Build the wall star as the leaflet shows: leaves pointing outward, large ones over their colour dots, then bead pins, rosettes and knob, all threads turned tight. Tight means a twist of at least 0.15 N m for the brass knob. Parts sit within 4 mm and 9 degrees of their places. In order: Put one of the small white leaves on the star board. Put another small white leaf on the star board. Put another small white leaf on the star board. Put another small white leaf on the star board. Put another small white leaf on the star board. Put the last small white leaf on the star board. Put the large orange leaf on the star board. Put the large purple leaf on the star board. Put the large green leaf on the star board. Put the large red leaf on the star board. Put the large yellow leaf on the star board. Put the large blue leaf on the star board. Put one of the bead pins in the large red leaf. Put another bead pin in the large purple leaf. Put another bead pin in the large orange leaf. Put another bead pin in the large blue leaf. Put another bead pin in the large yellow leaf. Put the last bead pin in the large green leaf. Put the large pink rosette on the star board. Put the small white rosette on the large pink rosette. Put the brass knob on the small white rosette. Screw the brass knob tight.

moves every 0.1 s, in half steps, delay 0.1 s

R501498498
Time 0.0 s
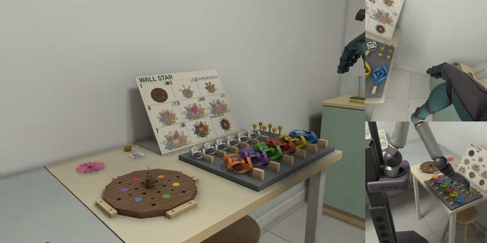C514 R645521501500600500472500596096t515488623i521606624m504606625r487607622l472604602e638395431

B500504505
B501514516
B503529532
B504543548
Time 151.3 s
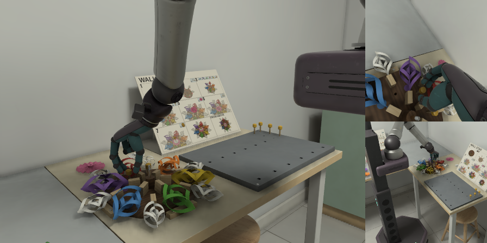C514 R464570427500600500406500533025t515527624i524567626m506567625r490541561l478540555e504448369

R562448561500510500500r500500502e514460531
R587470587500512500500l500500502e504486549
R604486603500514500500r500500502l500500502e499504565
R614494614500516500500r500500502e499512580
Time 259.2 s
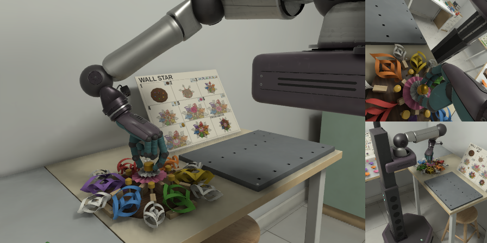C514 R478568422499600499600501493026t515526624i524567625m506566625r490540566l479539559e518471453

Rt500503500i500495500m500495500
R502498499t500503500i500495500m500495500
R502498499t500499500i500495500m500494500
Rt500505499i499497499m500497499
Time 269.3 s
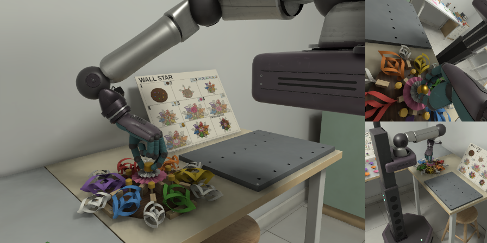C514 R478568422500600500600500493017t515530624i523563625m505561625r490541564l479539557e517472453

R502498499501564502500r500500497l500500498
R502498499501598502500r500500497l500500498
R502498499501626502500l500500498
R502498501498642501500r500501497l500501498e594514562
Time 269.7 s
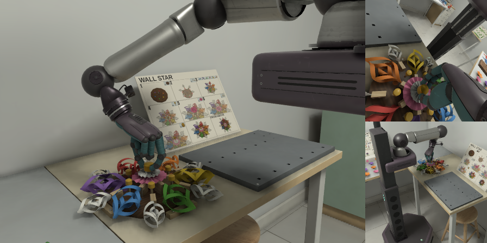C514 R478568422500600501592500460017t515530624i524563625m506561625r490540560l479539554e521473456

R502498501498648501500t501514496l500501498
R502498501498650501500t501517495i498492498m500493497r500501498e623506563
R502498501498652501500t502519494i498491497m500492497r500501498l500501499
R502498499498652501500l500501499
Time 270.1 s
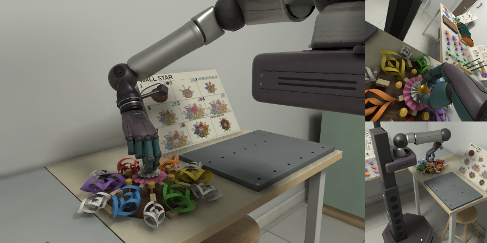C514 R478568422500600501538501407017t514530624i524563625m506561625r490541557l479540552e536475465

R502498499499652502500r500501499
R504498499501652502500r499501499
R504498499501650502500
R503500497498644501500
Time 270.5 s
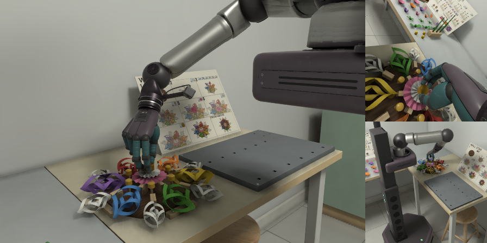C514 R478568422501600501450502414017t514530624i524562625m506561625r490543556l478541551e555465471

R505500494498642501500
R505500494499640502500e343328380
R503498497501644502500
R501498502502648501500
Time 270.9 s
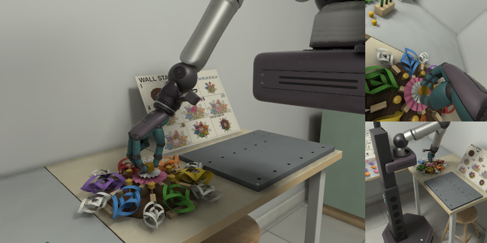C514 R478568421501600498407501462017t510529624i523560624m505560625r489543556l478541551e545445463

R502498506504650501500t509520494i499495499
R504498505506648500500e366474360
R505498503508646498500
R504498501505644496500e408502390
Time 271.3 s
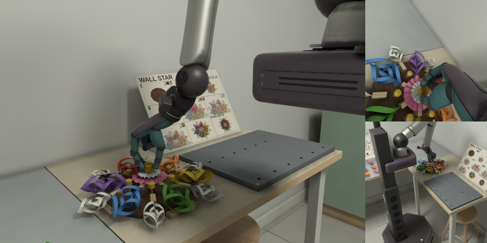C514 R478568422499600498413500548017t513529624i523561625m506560625r489543556l478541551e517433437

R504498499503644497500
R503498497501646498500e445518435
R503498495501646498500
R503500495501644498500
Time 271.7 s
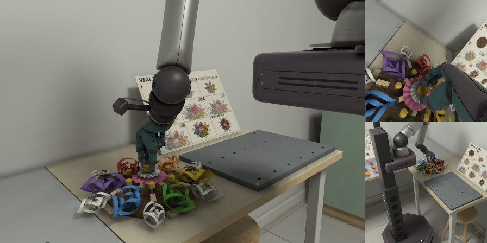C514 R478568422499600500471500596017t514529624i523561625m506560625r489543556l478541551e507435425

R502500493499640498500
R502500493499632498500
R500500494498622499500t505521493i499493497m500494497
R501500496498608499500
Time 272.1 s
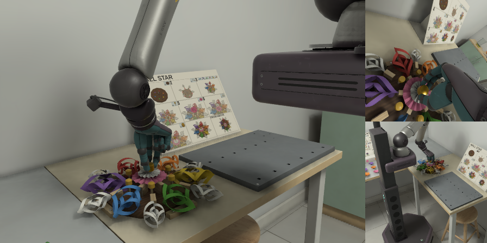C514 R478568422499600501542499591017t514529624i524562625m506560625r489543556l478541551e504441425

R501500496498594499500
R501498498498582499500
R499498496498574501500
R499498498498568501500t505518494i498490497m500492497
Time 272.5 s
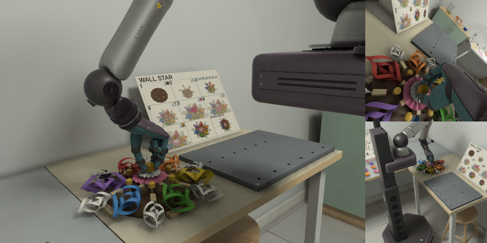C514 R478568422500600500579500562016t513531624i524563625m506561625r489543556l478541551e504447429

R499498498498566501500
R499498498498564501500
R500498500501562502500
R500498500501556502500t508518494
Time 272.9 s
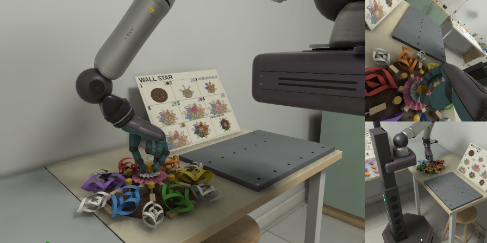C514 R478568421500600500594500535016t512531623i524562625m506561625r489543556l478541551e504449432

R500498500501550502500
R499498502500542500500t510518494
R499498504500536500500
R499498504498526501500
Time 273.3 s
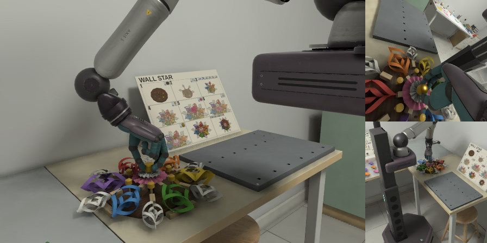C514 R478568421501600500600499510014t511532623i525563625m506559625r489543556l478541551e506452435

R501498504499518502500t511517495i497489497m500494497
hold
R501498502501506502500
Rt512517495i497488496
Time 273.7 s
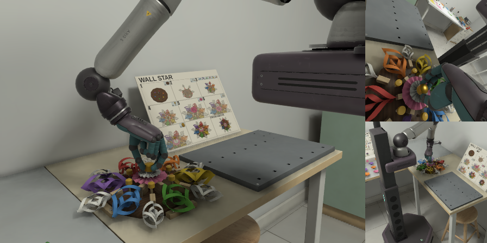C514 R478568421500600500600500500014t511532623i524563626m506559624r489543556l478541551e507453437

hold
hold
Rt509511497i498492497m500496498
Rt502503500i500498500m500499500
R501498504t500498500i500501500m500502500
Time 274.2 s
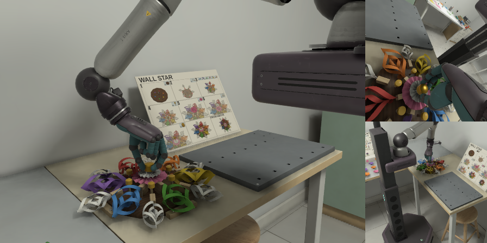C514 R478568421501600500600499499014t511532623i524563625m506559624r489543556l478541551e507453437

Rt500497500i500503500m500504500
Rt501494500i500506500m500508500r500500501l500500501
Rt503485500i500514499m500517500r500500503l500500503
Rt503487501i499511500m500518500r500499503l500499503
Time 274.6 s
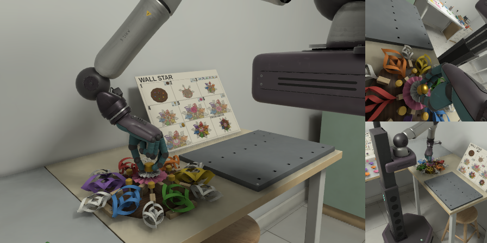C514 R478568422500600500600500499022t511528624i524567626m506564625r489543556l478541551e507453437

Rt503492500m500509500r500498506l501498505
Ri500501500r500499504l501499503
Rt501500500i500499500m500498500r500500504
Rr500500502l500500502
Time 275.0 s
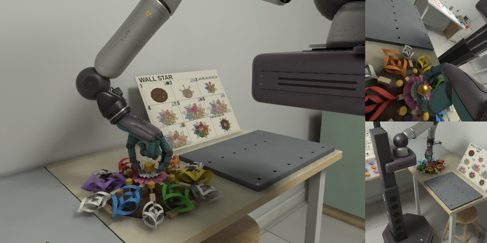C514 R478568422500600500600500499046t515516624i524577625m506578625r490541563l478540556e507452437

Rr500500502
Rr500500502
Rl501500501
R502496499r500499501l501500501
R502490499r500499501
R502478499l500499501
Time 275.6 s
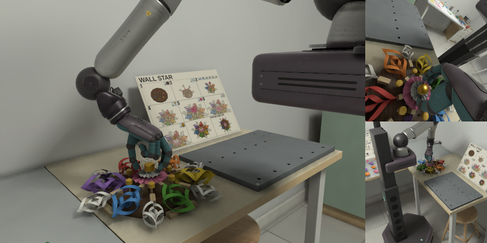C514 R478568422500600500600500499046t515516624i524577626m506577625r490541566l479540559e507452437

R504452499
R506424498500498500500
R510396497500492500500
R521382494500480500500
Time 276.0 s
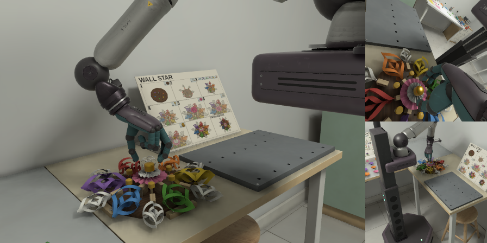C514 R478561421500600500600500499046t515516624i524577626m506577625r490540566l478539560e508448437

R540380486500460500500
R559392480500440500500
R570418475500430500500
R570446475500430500500
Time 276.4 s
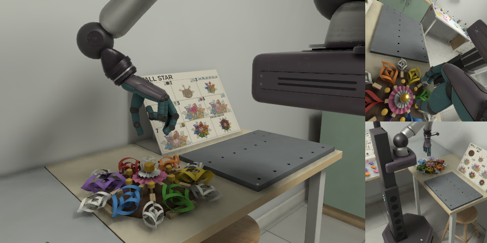C514 R483543419500600500598500521046t515516624i524577626m506577625r490540566l478539560e515433435

R555472481500446500500
R536486487499464498500
hold
hold
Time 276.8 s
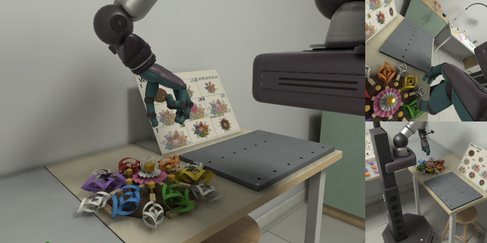C514 R491538416500600500588500547046t515516624i524577626m506577625r490540566l478539560e520424432

hold
hold
hold
hold
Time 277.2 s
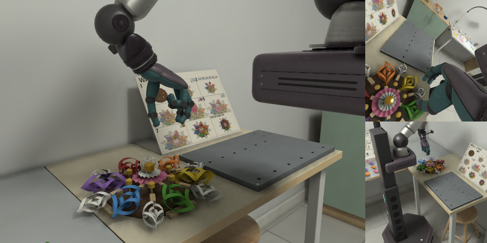C514 R492538416500600499587500549046t515516624i524577626m506577625r490540566l478539560e521423432

hold
hold
hold
hold
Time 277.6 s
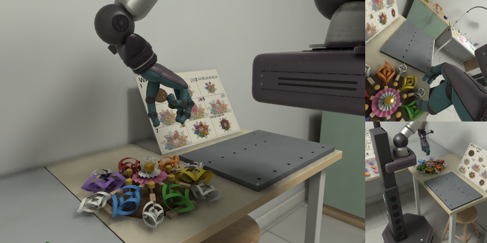C514 R492538416500600499587500549046t515516624i524577626m506577625r490540566l478539560e521423432

done
